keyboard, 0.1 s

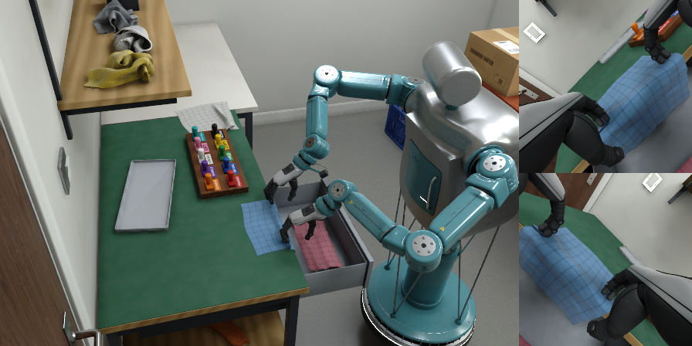R 83 1080 1260, -9 100 -3, -95 -10 -30, 51, tips 15 13 124, 21 80 125, 4 78 125. L 129 1080 1077, -9 100 -1, 98 9 15, 51, tips 15 -14 124, 21 -79 125, 4 -80 125. Base. Camera 1901, 1 61 79, 100 -1 0

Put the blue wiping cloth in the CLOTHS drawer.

R> a1 j1 x12 thumb 0 1 0 L> a1 f1 j1 x1
